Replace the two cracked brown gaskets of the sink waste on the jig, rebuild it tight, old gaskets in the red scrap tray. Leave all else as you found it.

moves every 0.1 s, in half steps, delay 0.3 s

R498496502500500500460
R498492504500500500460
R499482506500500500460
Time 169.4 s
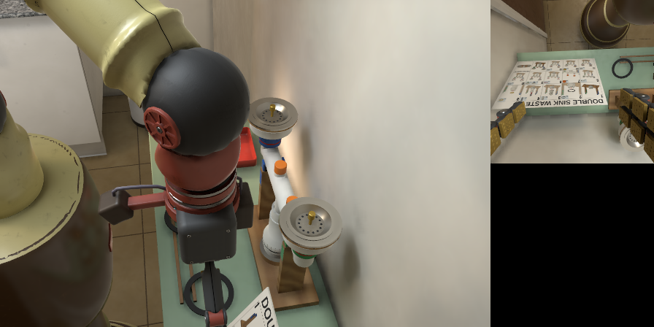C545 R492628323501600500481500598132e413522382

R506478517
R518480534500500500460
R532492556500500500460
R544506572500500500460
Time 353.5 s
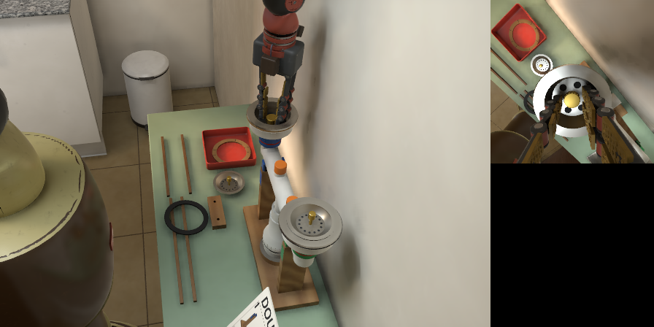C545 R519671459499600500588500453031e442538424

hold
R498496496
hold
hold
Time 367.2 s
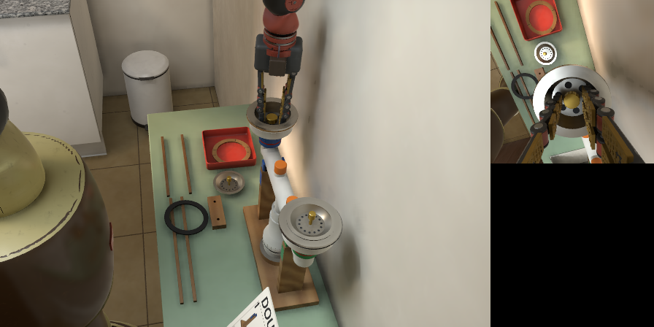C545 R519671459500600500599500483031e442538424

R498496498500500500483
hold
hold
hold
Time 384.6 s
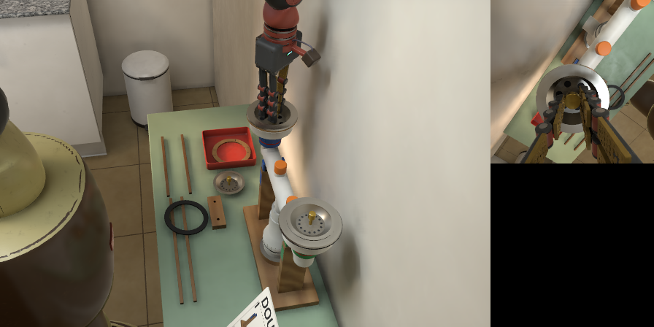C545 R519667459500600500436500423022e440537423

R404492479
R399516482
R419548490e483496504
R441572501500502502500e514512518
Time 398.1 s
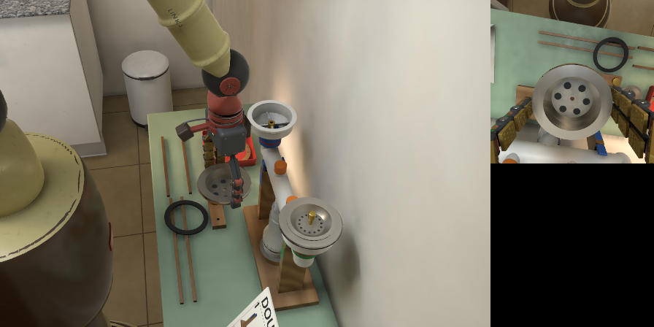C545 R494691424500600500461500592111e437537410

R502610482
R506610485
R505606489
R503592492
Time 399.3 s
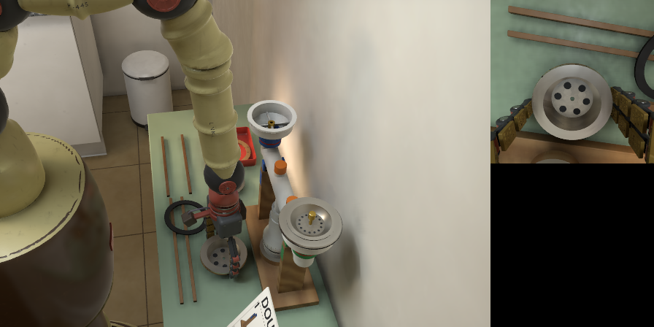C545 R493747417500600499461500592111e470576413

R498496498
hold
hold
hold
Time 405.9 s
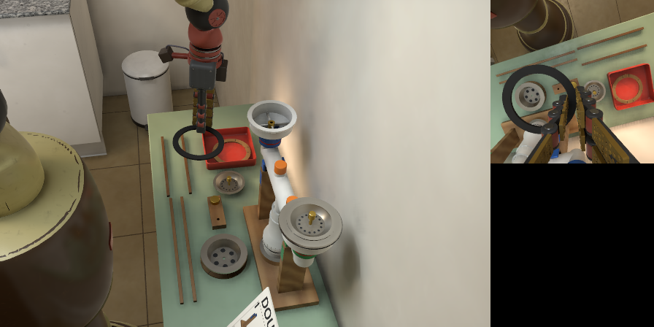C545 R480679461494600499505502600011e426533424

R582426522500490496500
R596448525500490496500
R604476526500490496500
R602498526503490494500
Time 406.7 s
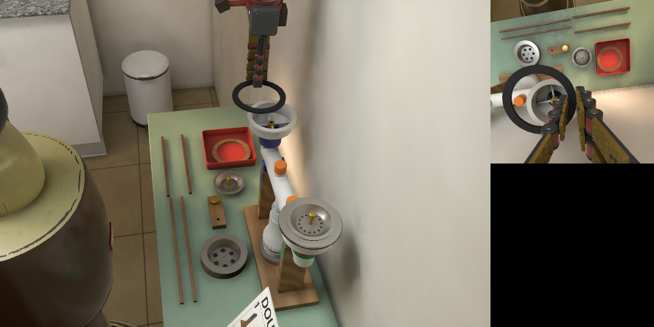C545 R512655470498600499491500600011e432532424

R495514495
hold
hold
hold
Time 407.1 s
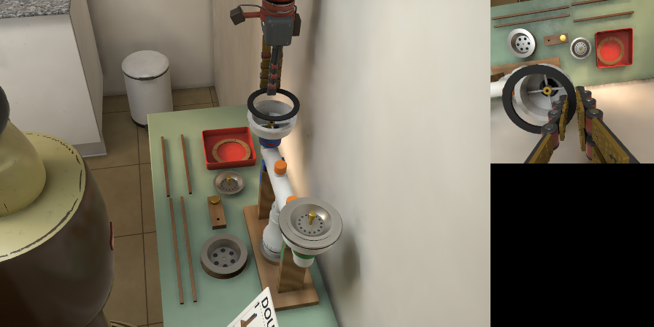C545 R517662472500600499490501599011e439536428

hold
hold
hold
hold
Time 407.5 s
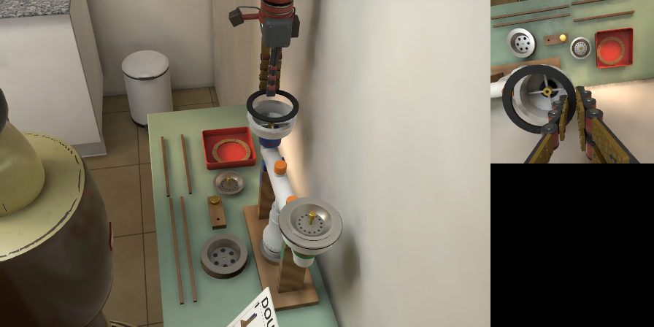C545 R517662472500600500490500599011e439537428

hold
hold
hold
R498504498
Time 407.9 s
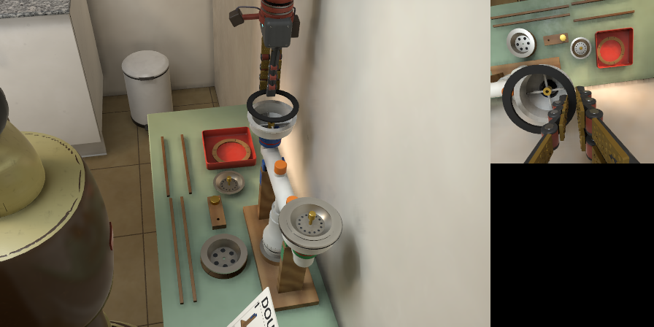C545 R517662472500600500490500599011e439537428

R496510498
R496520498
R498526498
R498524498
R498514498502500498520
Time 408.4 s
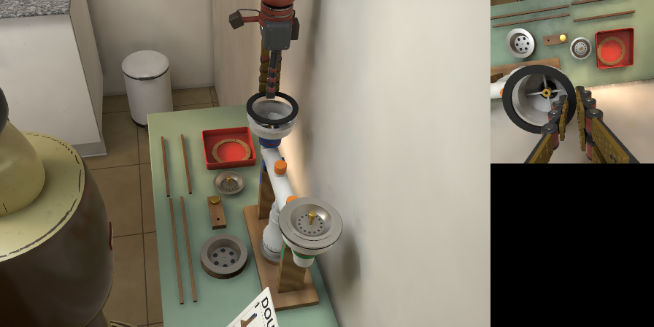C545 R517664472500600499490501599011e440537428

hold
R496498496500500500500
hold
hold
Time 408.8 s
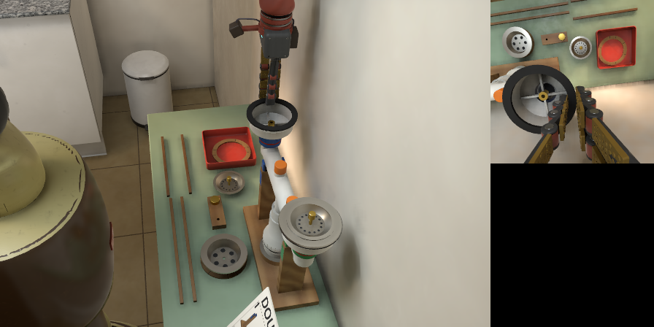C545 R517669472500600500490500600011e442539429

hold
hold
hold
hold
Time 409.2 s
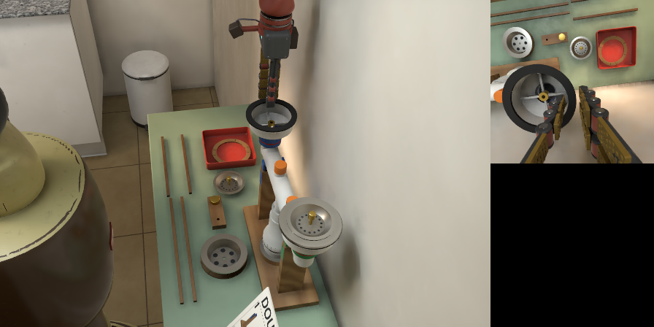C545 R517669472500600500490500599026e442539429

hold
R498488498
R498474498500500500540
R495448495500500500540
R489432493500500500540
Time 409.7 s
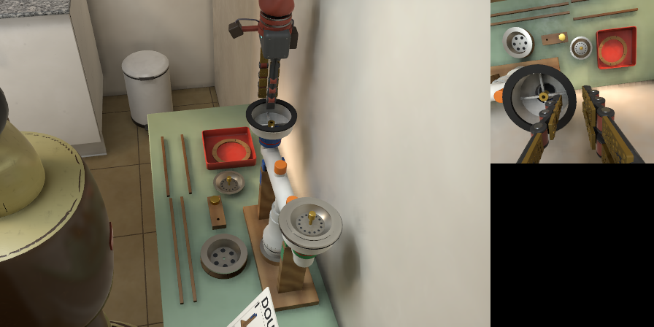C545 R517669472500600500490500599032e442539429

R476436485500500498540
R459460475500498500540
R444496463500498500540
R437526454500496502540
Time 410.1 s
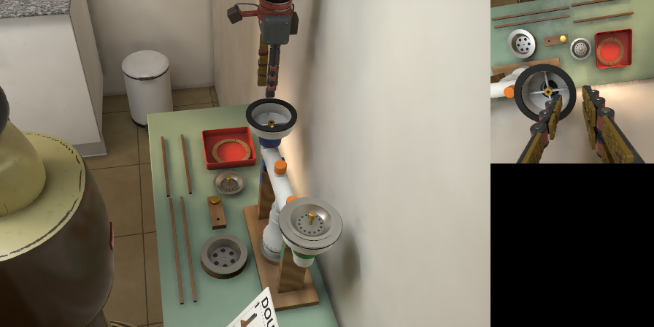C545 R516659471500600500490500599032e438535427

R436554444500496502540
R445570437500496502540
R455580434500496500540
R467582434500498500540
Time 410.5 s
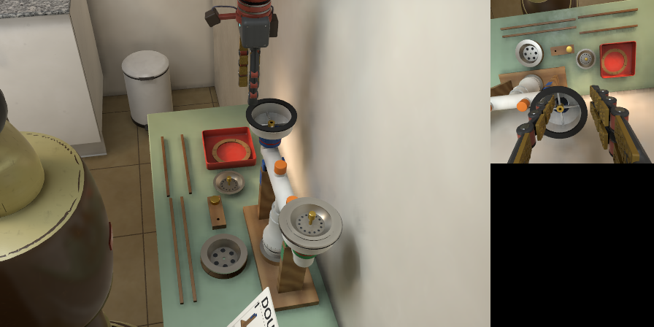C545 R505660464500600500488500599060e430531422

R473586434500498500540
R480588433500496500534
R484588434
R489588436
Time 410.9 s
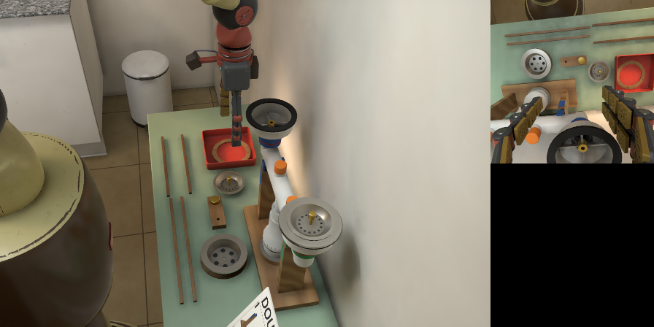C545 R497675452500600500486500599091e429532419

R490590434500496500500
R492590435
R496588433500496498500
R496588435
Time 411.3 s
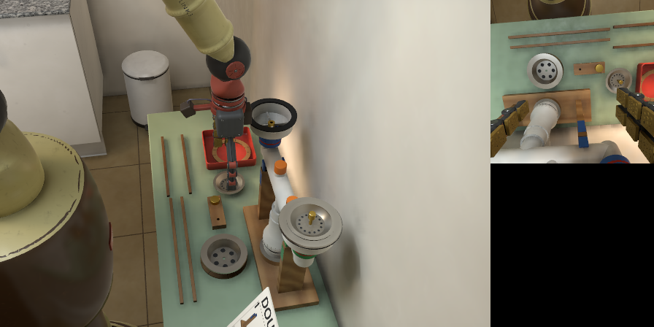C545 R494696438499600500484500599125e438539418

R495592437498498498500
R496592445498498498500
R499586460
R499576474500498498500
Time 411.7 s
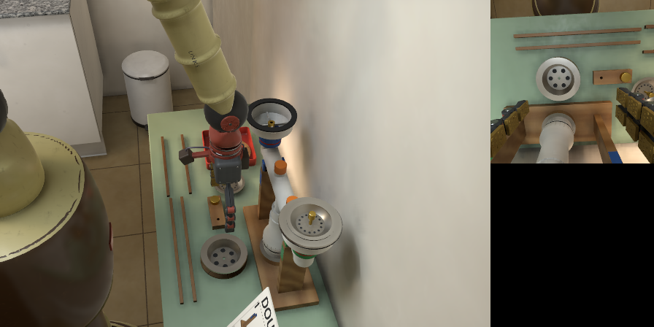C545 R493716425499600501482499598125e450549414

R497554488
R498532496
R500512500
hold
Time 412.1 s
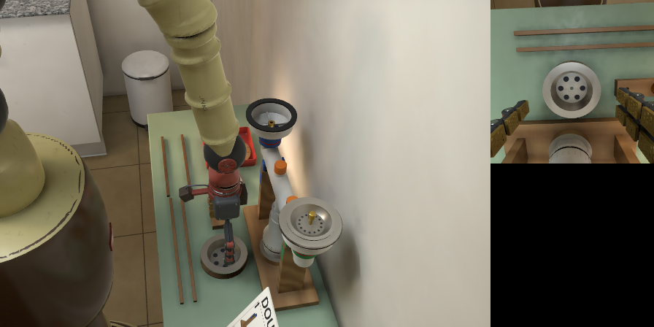C545 R493732417499600500480500598125e462563412

hold
hold
R498498498
R498500498
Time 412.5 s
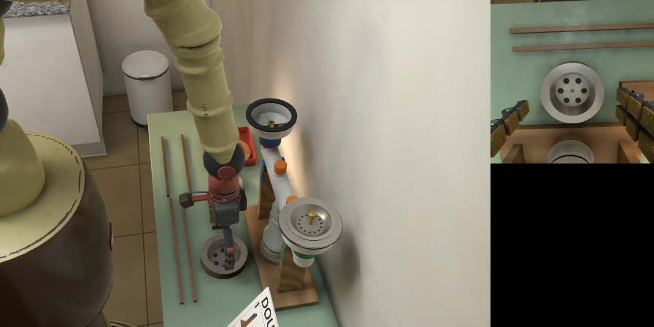C545 R493736417500600500480500598125e464566412

R498506498
R500516498
R500532498
R498542498
R498536498
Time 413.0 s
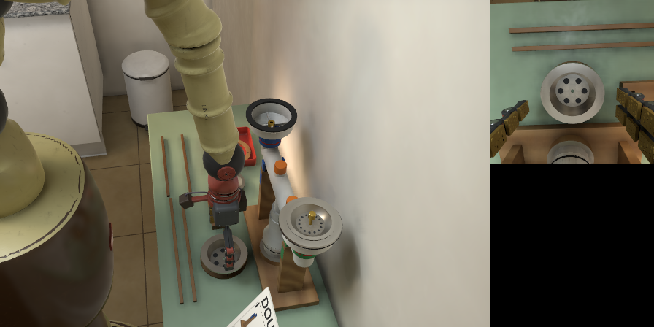C545 R493737417500600500480500598125e465567412

R498522498
R500508500
hold
hold
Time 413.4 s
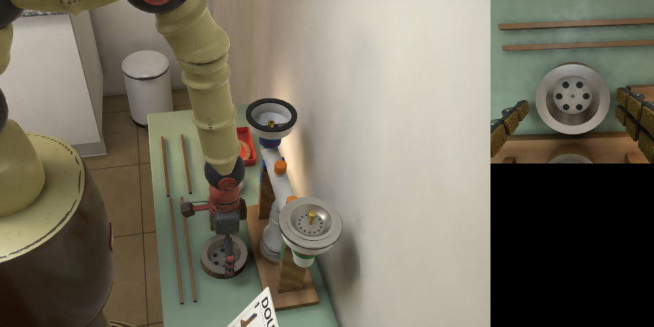C545 R493745417499600500480500598125e469574413

R496498498500500500482
hold
R498498498
hold
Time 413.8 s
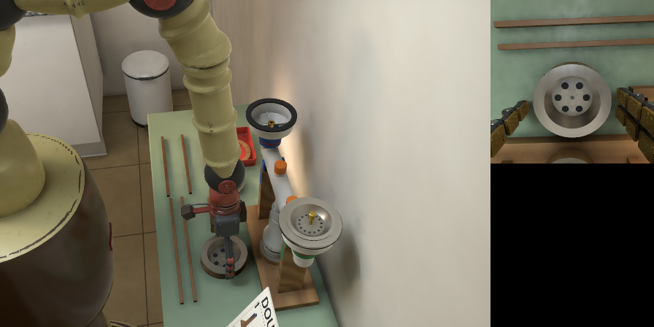C545 R494746417500600500480500598125e469575413

hold
R498496498
hold
hold
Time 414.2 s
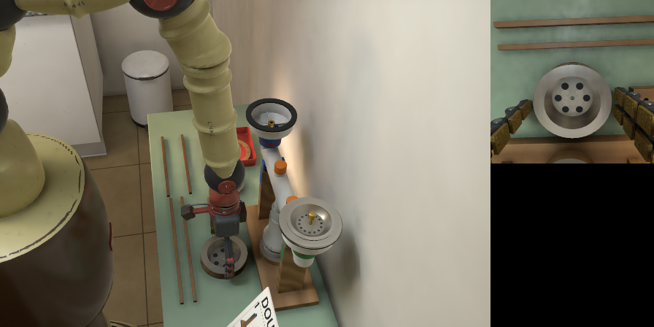C545 R494747417500600500480500598116e469575413

hold
hold
R498486498
R498472498
R498446500
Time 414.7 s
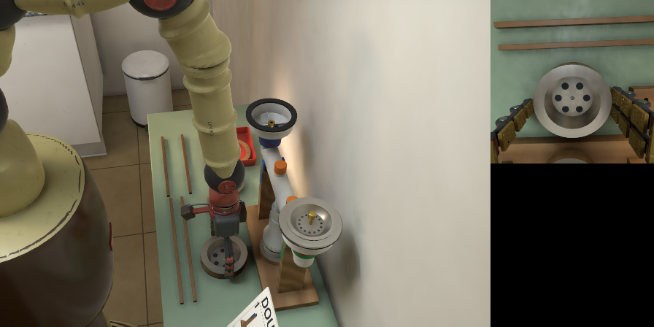C545 R493746417500600500480500598112e469575413

R496424502
R491404505
R487392507
R487386511
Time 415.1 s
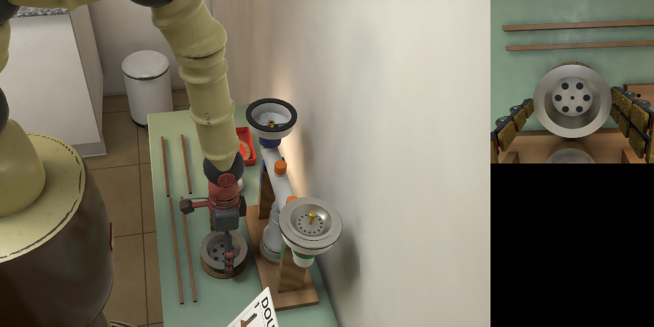C545 R493739417500600500480500598112e467571412

R488384513
R496386516
R504386517
R514386516
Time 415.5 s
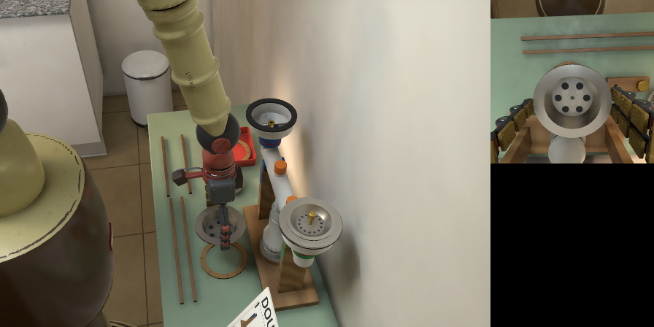C545 R491718419501600500480500598112e454553411

R518386518
R526388521
R527390525
R531392532
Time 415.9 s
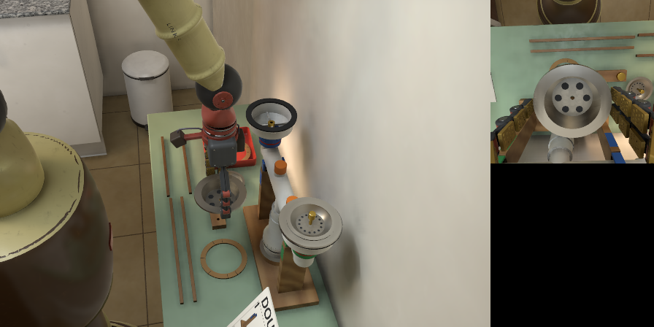C545 R492695423501600500480500598112e438539410

R534394538
R537402549
R542410557500500500500
R548426570
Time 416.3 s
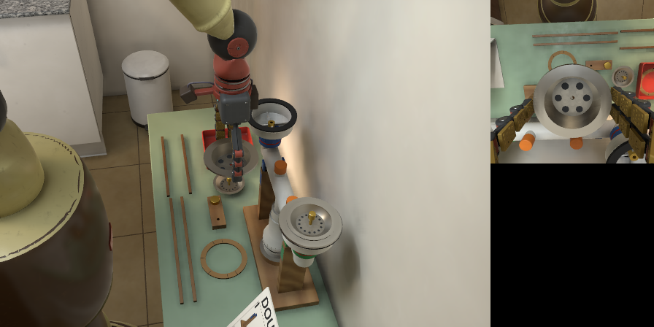C545 R498673429500600500480500598112e427530409

R553442579
R559468583
R557490581
R545518564
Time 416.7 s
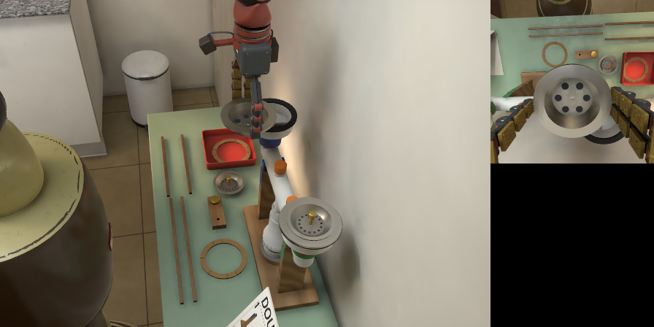C545 R507656442500600499480501598112e424527412

R530534540
R510536515
R500526500
R496512496
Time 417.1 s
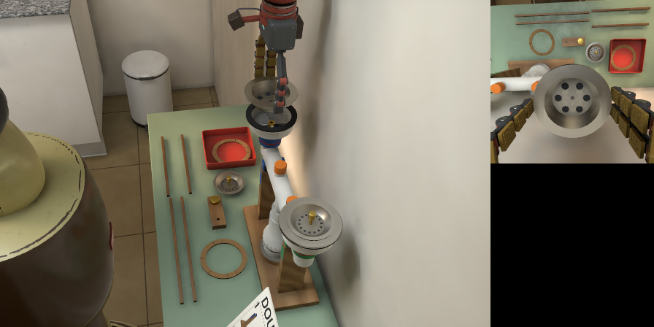C545 R518656458499600499480501598112e434532420

hold
hold
hold
R498498498
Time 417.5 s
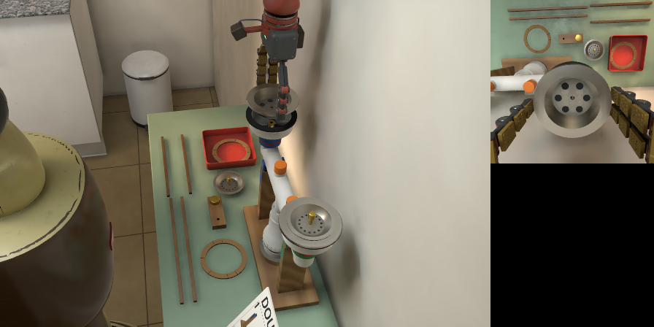C545 R518661459500600500480500598112e438534422

R498502496
R496508496
R496522496
R498534498
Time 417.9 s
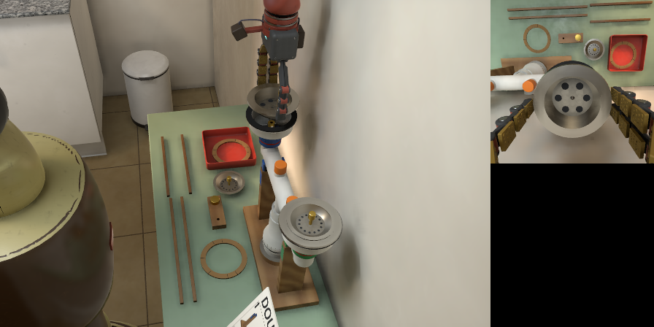C545 R519662459500600500480500598112e438534422

R498538498
R498526498
R496512498500500500511
R496502498
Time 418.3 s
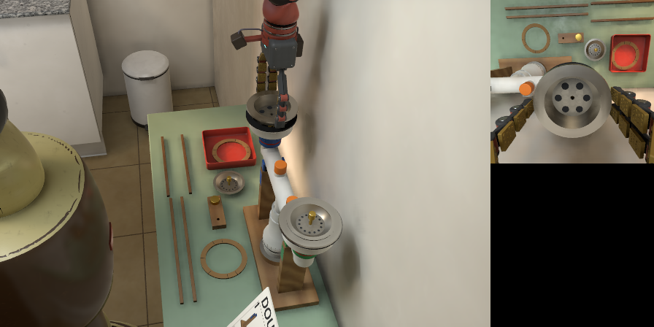C545 R519667459500600500480500598112e440536423

hold
hold
hold
hold
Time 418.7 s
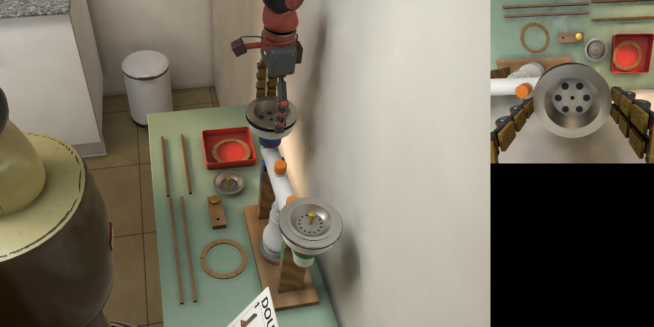C545 R519670459500600500480500598112e442538424

hold
R498496496
hold
hold
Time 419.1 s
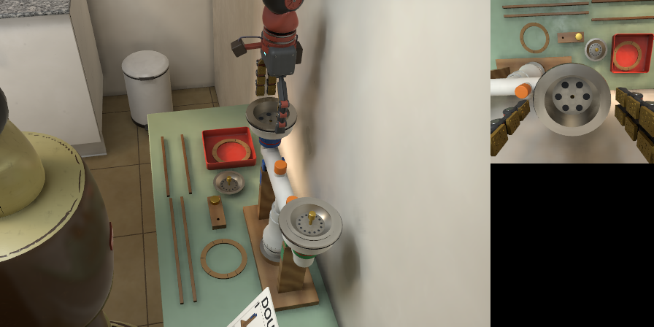C545 R519671459500600500480500598123e442538424

hold
R498486498
R496474498500500500460
R485462492500500500460
R470460484500500500460
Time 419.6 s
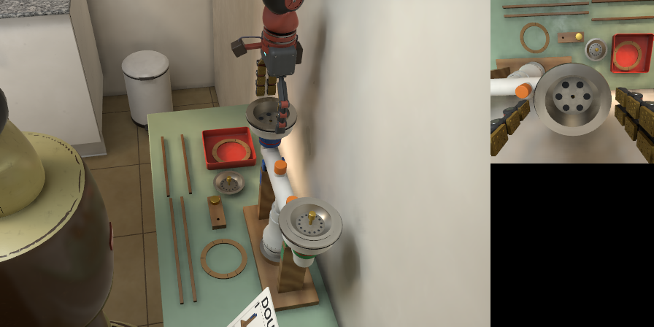C545 R519671459500600500480500598123e442538424

R443470469
R421488456500500500460
R408512443500500500460
R415530436500500500460
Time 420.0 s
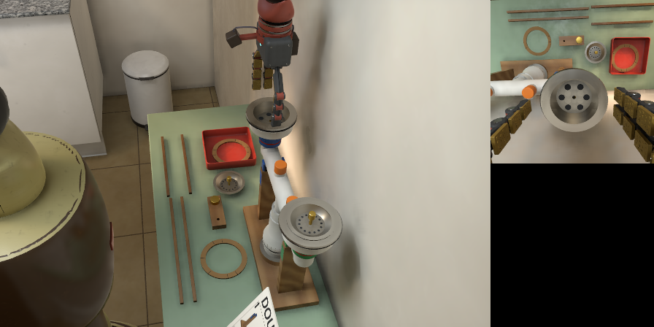C545 R515664458500600500480500598116e437534422

R434556430500500502460
R460572429500500502460
R482586429500500502460
R496590433500500502460
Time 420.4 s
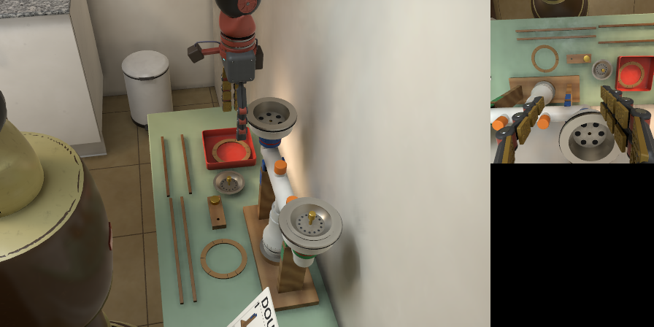C545 R498668446501600500480500598083e426529415

R502592434500500500462
R502592434
R499592436
R499592436
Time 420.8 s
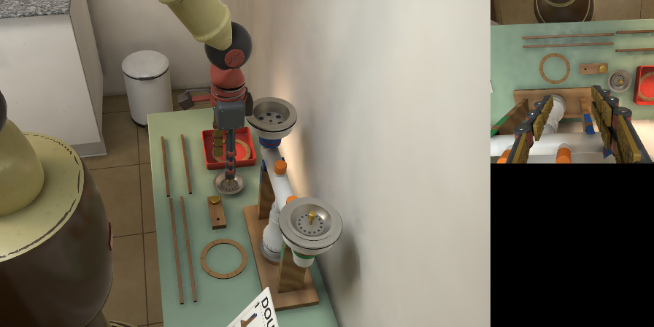C545 R495686432499600500480499598055e432533413

R499594437
R501594438
R501596440
R500596446
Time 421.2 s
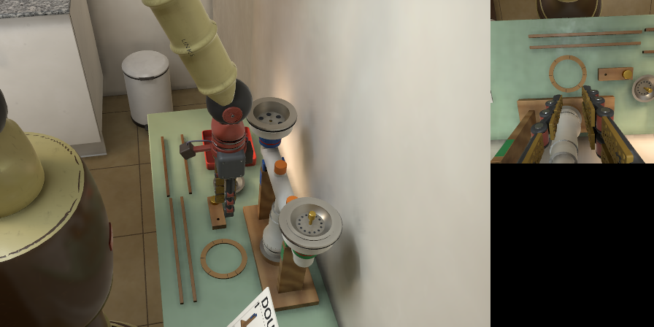C545 R495706419499600501480499598030e445543410

R501592460
R501580474
R499558488
R498534496
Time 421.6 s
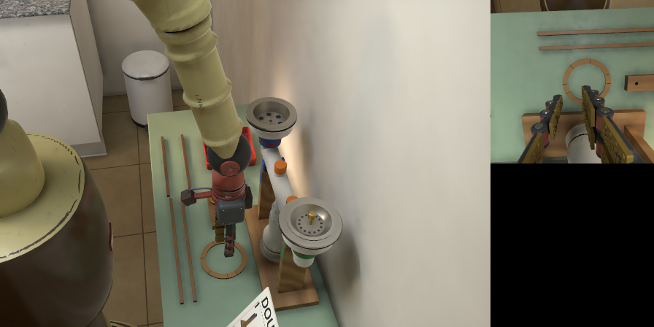C545 R496727408499600501480499598030e459557405

R500512500
hold
R498498500
hold
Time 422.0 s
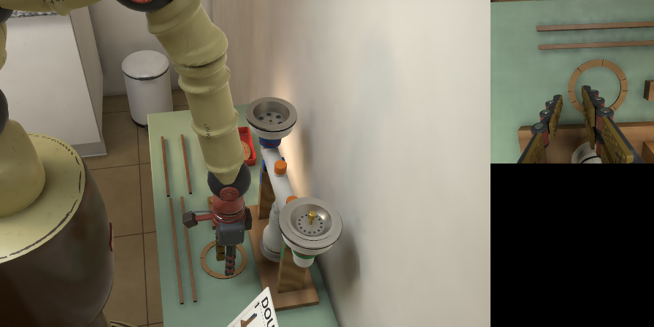C545 R496738405500600500480500598030e466568403

hold
hold
hold
R500496500
hold
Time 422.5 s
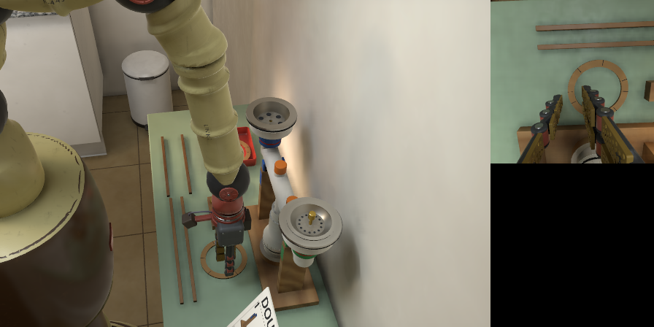C545 R496738405500600500480500598030e467568403

hold
R498498500
hold
R498504500
R498512500
R496528500
R496542498
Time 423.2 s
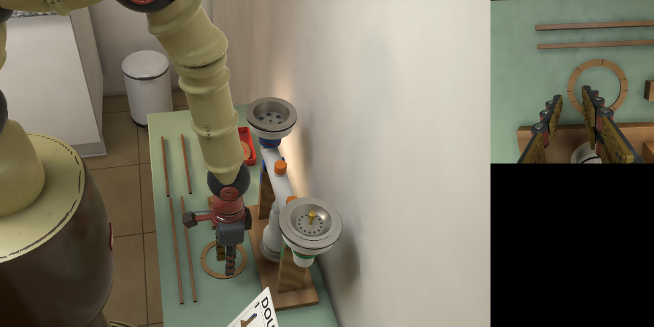C545 R496738406500600500480500598030e467568404

R494544497
R498532498
R498516500
hold
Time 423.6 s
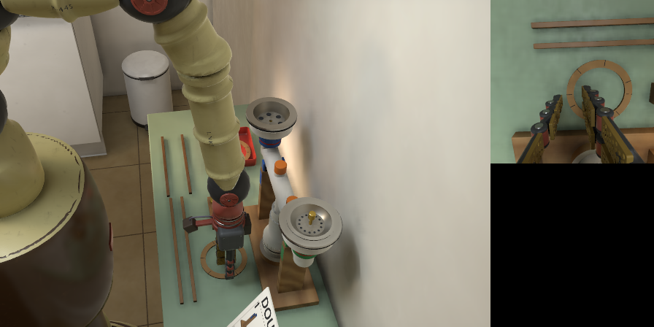C545 R496744406500600500480500598030e470573404

hold
R498502500500500500490
R498502500500500502490
R498502500500500500490
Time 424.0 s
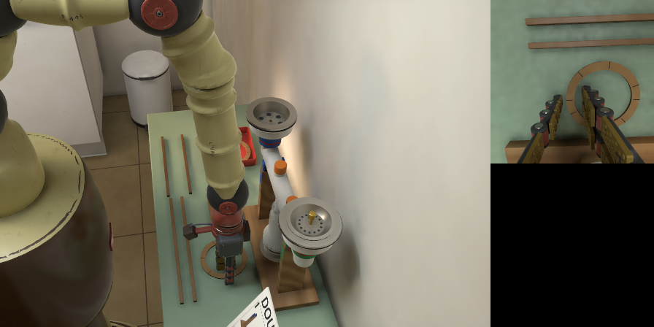C545 R496748406500600500480500598030e472577404

R496502500500500500500
hold
R496502498500500502475
hold
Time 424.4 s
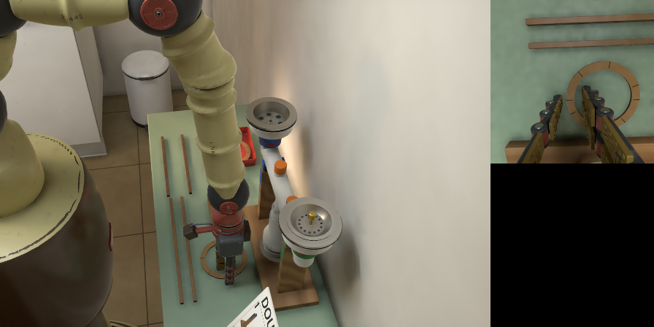C545 R496748406500600500480500598030e472577404

hold
hold
hold
hold
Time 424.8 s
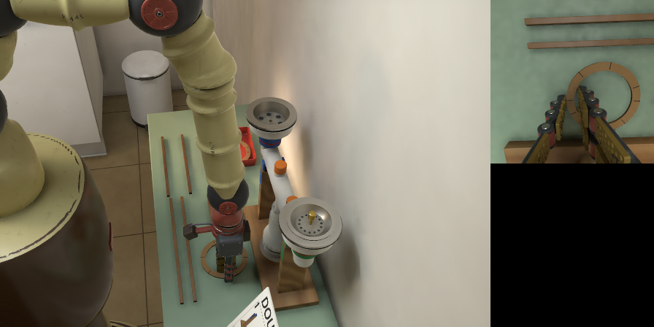C545 R496749406500600500480500598018e472577404

hold
hold
hold
R498490498
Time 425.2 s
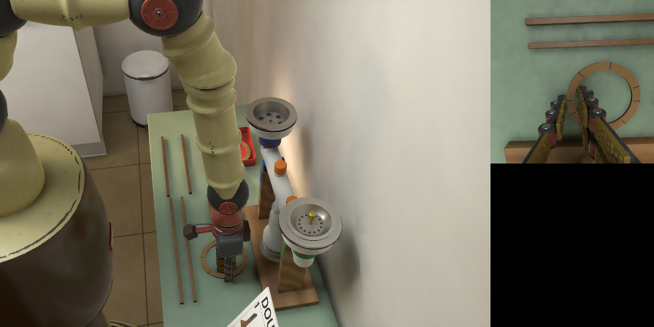C545 R496749406500600500480500598017e472577404

R496478500
R495460507500498500500
R491446521500496500500
R486446549500492500500
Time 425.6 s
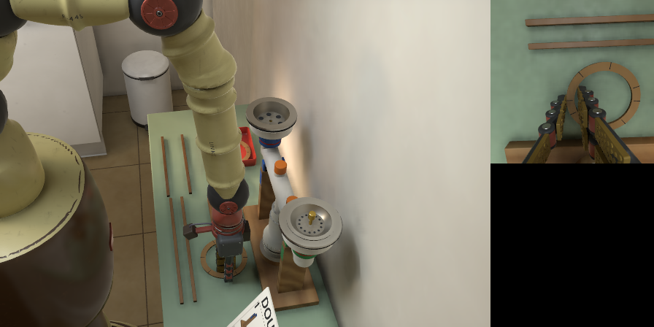C545 R496748406500600500480500598017e472577404

R477456574500486500500
R473470593500480500500
R472478601500478500500
R474482606502478502500
